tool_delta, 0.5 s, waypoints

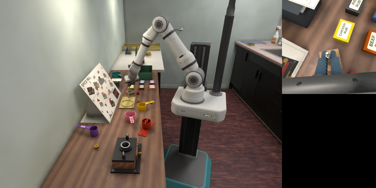R -112 622 1411, -25 80 54, 90 0 43, 7. Base. Camera 704, -1 45 89, 100 2 0

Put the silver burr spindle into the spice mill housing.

R494475412504500495493 B500500500
